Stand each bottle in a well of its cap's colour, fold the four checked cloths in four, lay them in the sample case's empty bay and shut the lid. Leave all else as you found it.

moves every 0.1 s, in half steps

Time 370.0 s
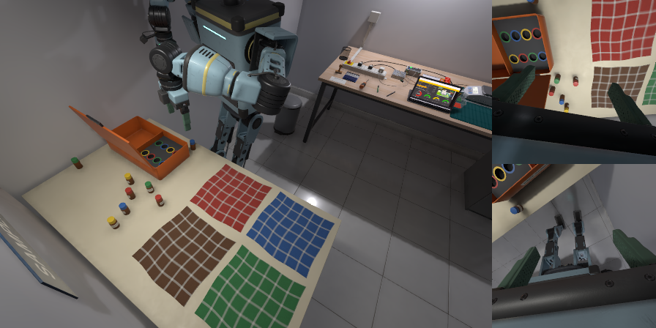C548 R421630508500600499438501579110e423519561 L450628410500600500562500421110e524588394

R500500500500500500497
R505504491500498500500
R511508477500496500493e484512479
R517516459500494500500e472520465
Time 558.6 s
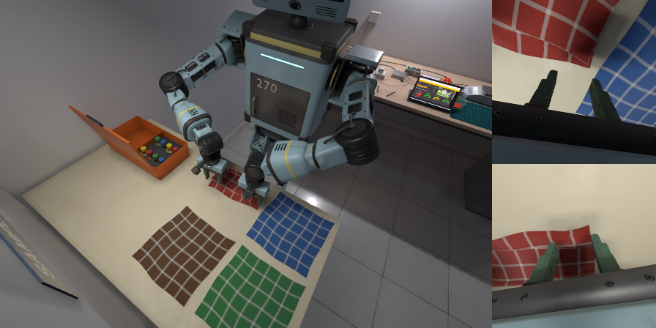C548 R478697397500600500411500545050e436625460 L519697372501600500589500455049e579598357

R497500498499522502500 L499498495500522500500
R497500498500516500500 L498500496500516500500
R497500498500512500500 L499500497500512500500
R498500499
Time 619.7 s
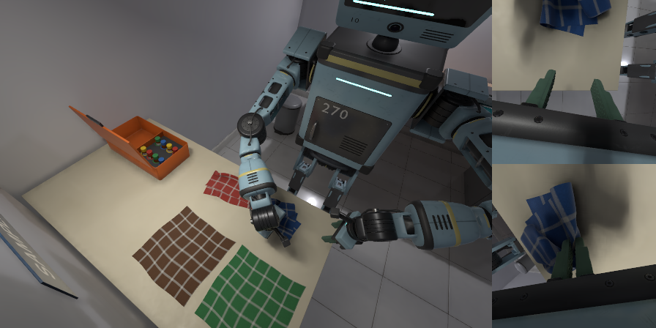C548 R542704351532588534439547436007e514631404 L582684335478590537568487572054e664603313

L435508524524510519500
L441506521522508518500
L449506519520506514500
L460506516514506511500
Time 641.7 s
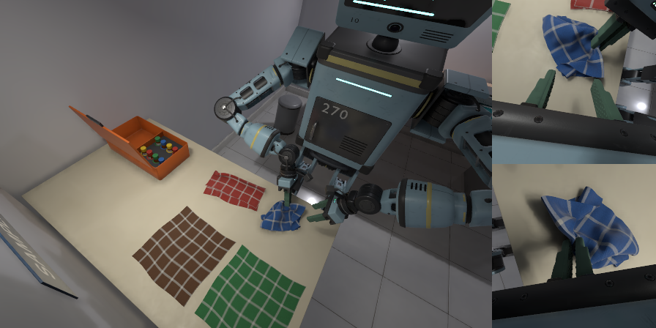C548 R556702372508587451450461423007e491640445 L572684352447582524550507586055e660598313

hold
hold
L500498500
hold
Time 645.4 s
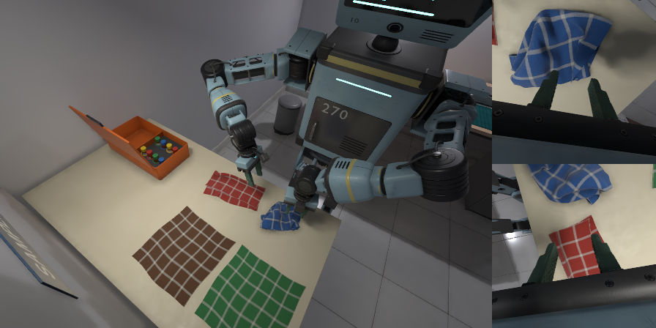C548 R521676383528594481445500417051e477613465 L559694356500600500596500471046e615595328

hold
L500500500
L499502497500500500496
L500508493500502500500
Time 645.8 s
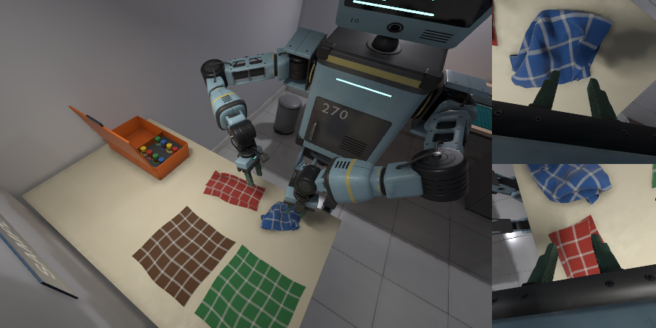C548 R521676383528594481445500417051e477613465 L559694356500600500596500470042e615595328

L498514487500506500491
L498524480500512500500
L499532478500514500494
L500538484500514500500
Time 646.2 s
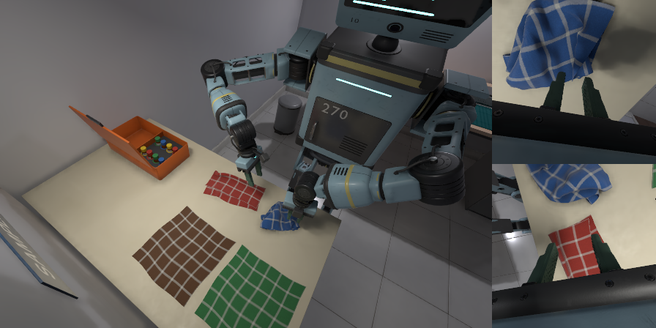C548 R521676383528594481445500417051e477613465 L559699353500600500593500463027e616599328

L499540490500512500500
L499536497500508500500
L498530499
L498522499
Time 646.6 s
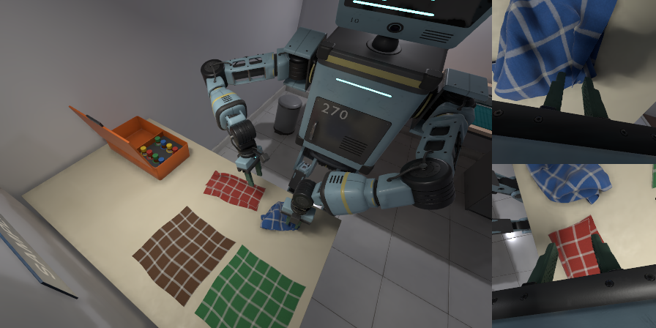C548 R521676383528594481445500417051e477613465 L559707351500600500591500458027e615605329

L500516500
hold
hold
L500500500500500500490
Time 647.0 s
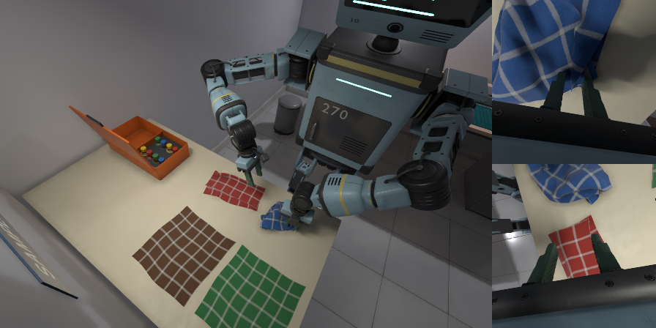C548 R521676383528594481445500417051e477613465 L559709351500600500591500458027e615606330

L500498500
L500496500500500500476
L501496498
hold
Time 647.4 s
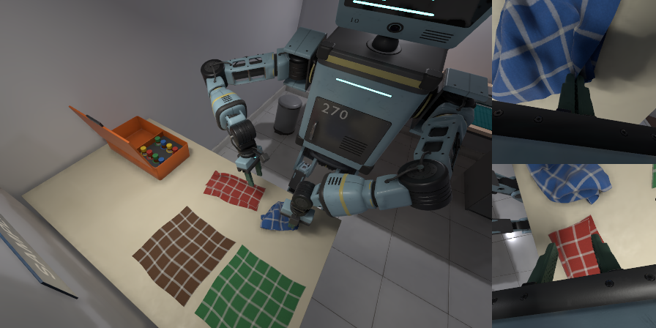C548 R521676383528594481445500417051e477613465 L559708351500600500591500458002e615606330

hold
hold
hold
L500490500
L500480500
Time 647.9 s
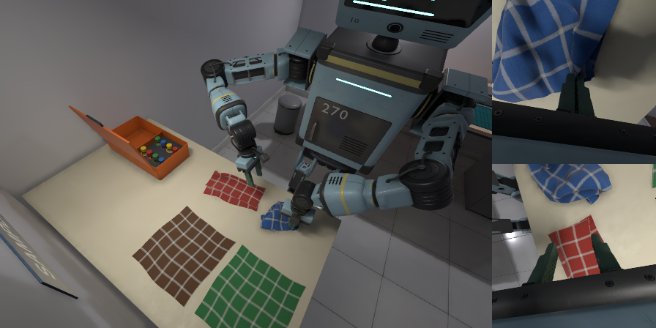C548 R521676383528594481445500417051e477613465 L559707351500600500591500458002e615606329

L500468500
L499462502
L499456502
L502458501
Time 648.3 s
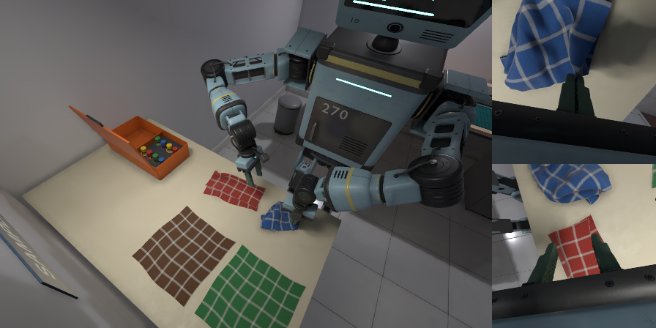C548 R521676383528594481445500417051e477613465 L559700351500600500591500458002e616600328

L501462498e504466498
L500468500e501472498
L499476502
L500484500
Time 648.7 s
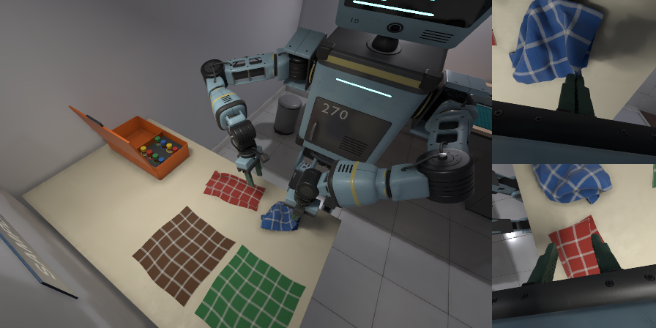C548 R521676383528594481445500417051e477613464 L559692351500600501591500458002e617594327

hold
hold
hold
hold
hold
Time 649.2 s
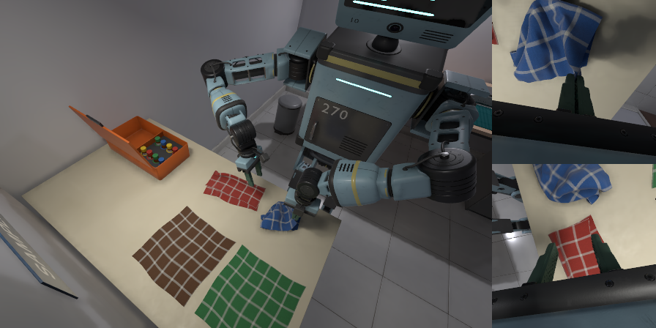C548 R521676383528594481445500417051e477613465 L559691351500600501591500458002e617594327

R501498498499500497500 L502486501500494500500
R501496494497500494500 L503468499500488500500
R502492492495500492500 L504448498503482499500
R503490490494500490500 L504438498505476499500
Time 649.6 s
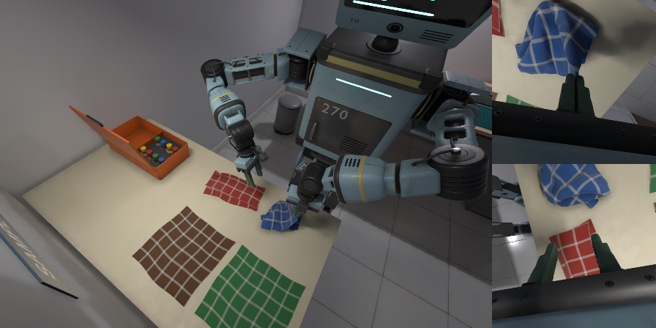C548 R521675382532592479445500417051e477613465 L559683351500600502595500467002e619590326

R504490489492500486500 L506430497505472499500
R504490486492500486500 L506426497505470499500
R505490487491500488500 L508424495505468499500
R505490487491500488500 L508426495505468499500e528454496
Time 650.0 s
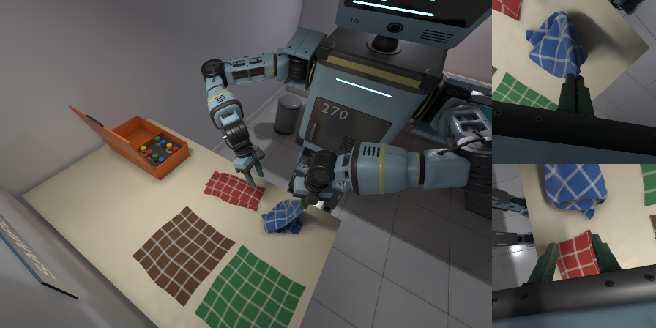C548 R522673379540588474445500416051e477614467 L561669350500600505599501487002e625581324

R504490489491500488500 L509426496507468500500e530454497
R505490487492500486500 L508428495509468501500e533460496
R507492488494500487500 L509432493511468502500
R507490488491500488500 L510436492512470503500
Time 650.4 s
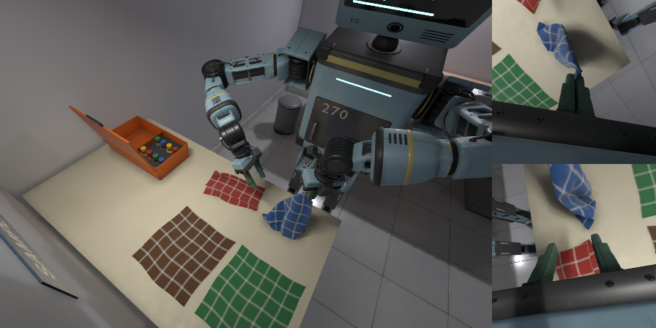C548 R524670376549581468445501416051e478614468 L563652349497599512599502514002e633572323

R507492488491500488500 L512438491514470504500
R509492489491500488500 L511438490514468504500
R509492489492498486500 L510440492512468503500
R509492489492500486500 L510440492512470503500
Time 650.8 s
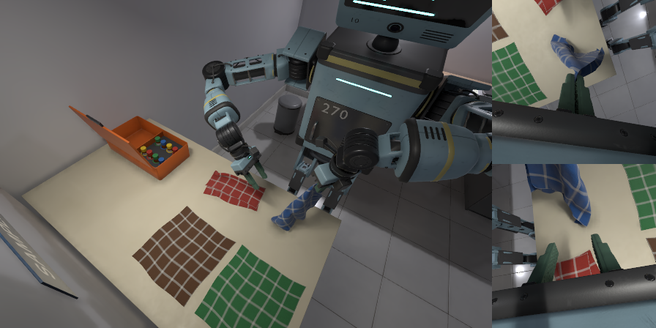C548 R525669374557573464446501416051e478616469 L565638347490597521593502537002e642567321

R509492489493500489500 L510440492514470504500e542476499
R509492489491500488500 L507438492513470505500
R509494489492500486500 L506438494512470507500
R509496489492500486500 L504438498512468507500
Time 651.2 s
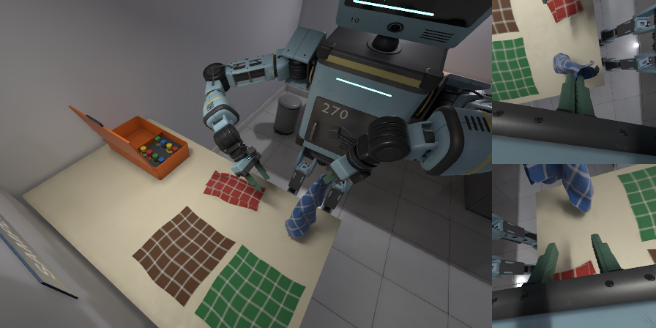C548 R527667372564565459446501416051e479618469 L567625346480594527582501557002e651563321

R511492490491500488500 L502436497511470509500
R511492490491500488500 L500436496510470511500
R511494490493500489500e501506498 L499436497510470511500
R509494489493502489500 L501440498510472511500
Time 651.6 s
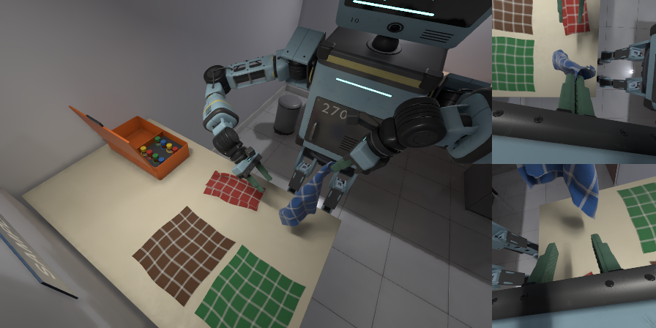C548 R529665369569557455446500416051e479621469 L567611345467590528567502574002e660559322

R508496491494502490500 L501448498509476508500e531478511
R509498493494500490500 L499456497508480507500
R505496496 L498466499506484506500
R504500498498500496500 L498480499504488505500
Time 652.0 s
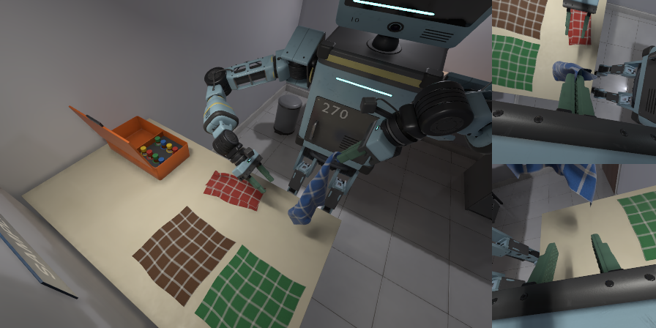C548 R530665368572551453445501416051e480623469 L567602345459587528556500583002e665555323

L498488499
hold
hold
L500500500
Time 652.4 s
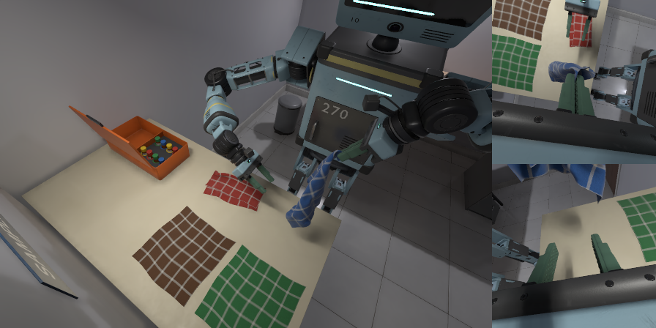C548 R531665368572550453445500416051e480623469 L566601345458586527555501584002e666555324

hold
hold
hold
hold
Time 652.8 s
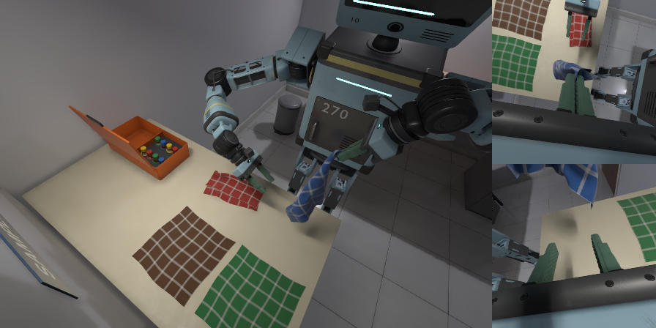C548 R531665368572550453445500416051e480623469 L567601345458586527555501584002e666555324

hold
hold
hold
hold
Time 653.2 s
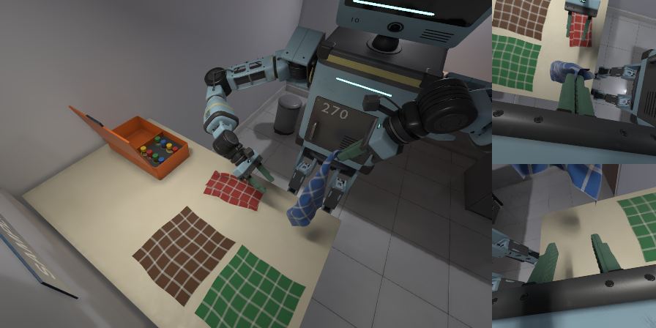C548 R531665368572550453445500416051e480623469 L567601345458587527555501584002e666555324

hold
hold
hold
hold
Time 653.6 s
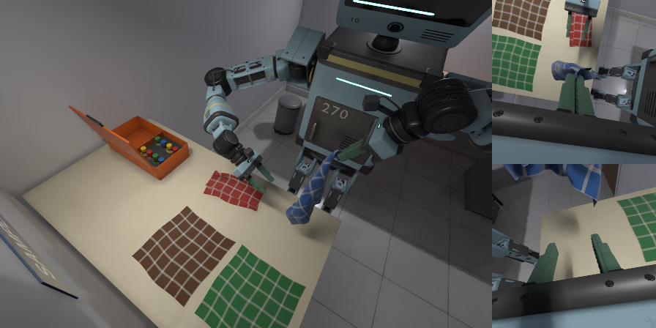C548 R531665368572550453445500416051e480623469 L567601345458587527555501584002e666555324

hold
hold
hold
hold
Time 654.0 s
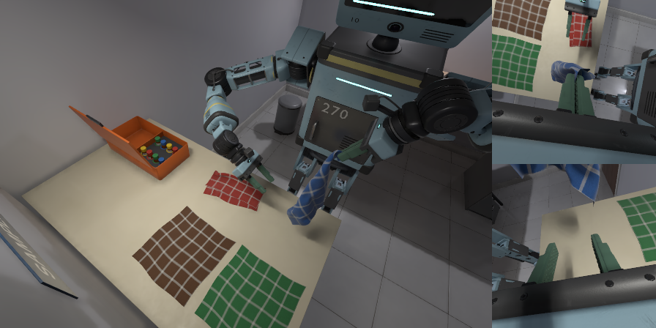C548 R531665368572550453445500416051e480623469 L567601345458587527555501584002e666555324

hold
hold
hold
hold
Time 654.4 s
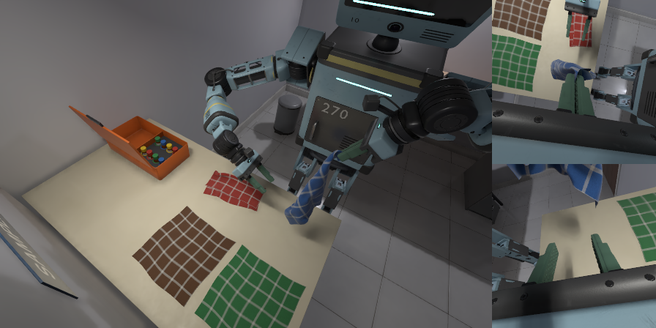C548 R531665368572550453445500416051e480623469 L567601345458587527555501584002e666555324

hold
hold
hold
hold
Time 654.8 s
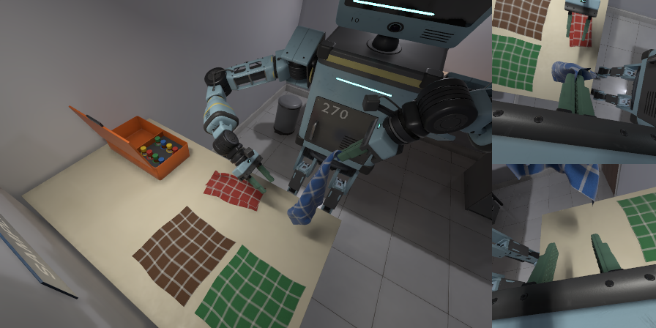C548 R531665368572550453445500416051e480623469 L567601345458587527555501584002e666555324

hold
hold
hold
hold
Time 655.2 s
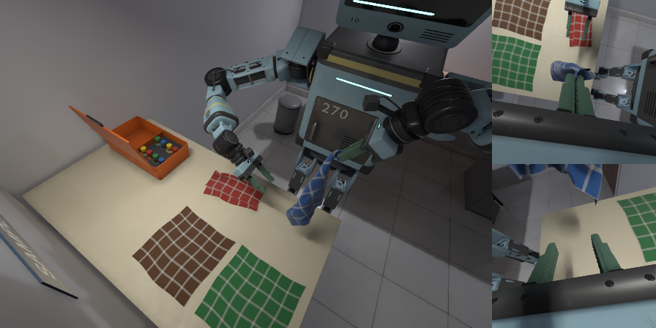C548 R531665368572550453445500416051e480623469 L567601345458587527555501584002e666555324

hold
hold
hold
hold
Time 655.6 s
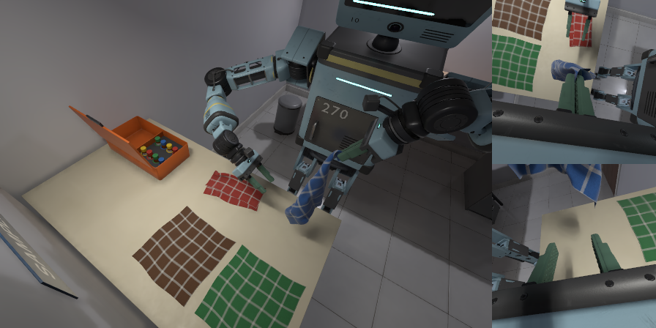C548 R531665368572550453445500416051e480623469 L567601345458587527555501584002e666555324

hold
hold
hold
hold
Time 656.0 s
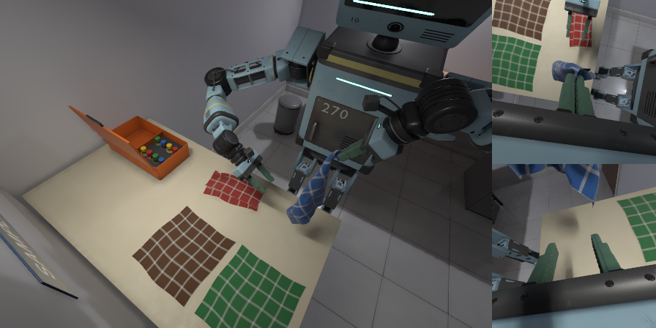C548 R531665368572550453445500416051e480623469 L567601345458587527555501584002e666555324

hold
hold
hold
hold
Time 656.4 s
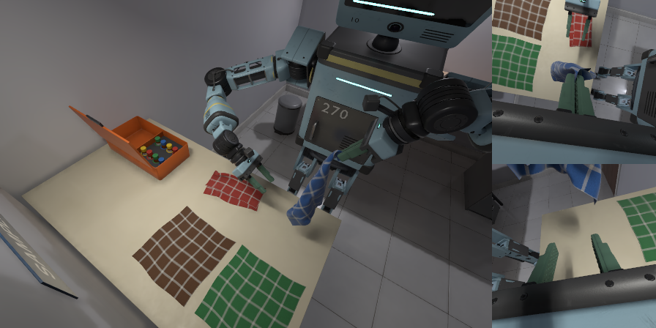C548 R531665368572550453445500416051e480623469 L567601345458587527555501584002e666555324

hold
hold
R502496501499502497500 L500500500500492500500
R502494504498506496500 L500500500500486500500
R500490507497510498500 L500500500500478500500
